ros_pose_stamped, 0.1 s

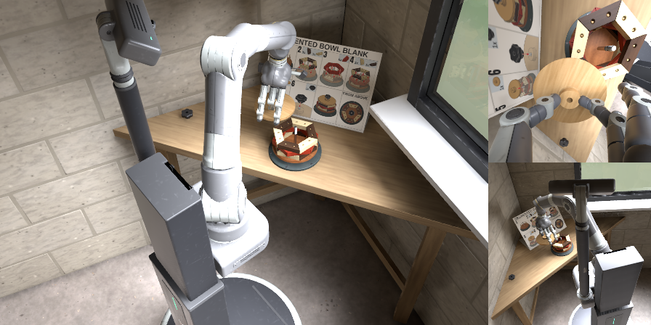R 503 309 170, -3 7 -100, -81 -59 -2, 31, tips 0 -28 175, 30 95 176, 0 26 177, -30 95 176. Base. Camera -348 -732 1355, 37 55 -75, 79 -61 -6
pose: {position: {x: 0.5034, y: 0.3091, z: 0.1701}, orientation: {x: -0.891, y: 0.452, z: 0.029, w: 0.024}}
gripper: {position: 0.0308}
thumb: {thumb_x: 0.0000, thumb_y: -0.0280, thumb_z: 0.1750}
index: {index_x: 0.0303, index_y: 0.0951, index_z: 0.1760}
middle: {middle_x: 0.0000, middle_y: 0.0261, middle_z: 0.1770}
ring: {ring_x: -0.0303, ring_y: 0.0946, ring_z: 0.1763}
base: {forward: 0.0000, left: 0.0000, turn_left: 0.000}

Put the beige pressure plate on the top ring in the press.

pose: {position: {x: 0.5020, y: 0.2618, z: 0.1759}, orientation: {x: -0.891, y: 0.452, z: 0.029, w: 0.020}}
gripper: {position: 0.0157}
thumb: {thumb_x: 0.0000, thumb_y: -0.0110, thumb_z: 0.1691}
index: {index_x: 0.0303, index_y: 0.0952, index_z: 0.1759}
middle: {middle_x: 0.0000, middle_y: 0.0000, middle_z: 0.1670}
ring: {ring_x: -0.0303, ring_y: 0.0951, ring_z: 0.1765}
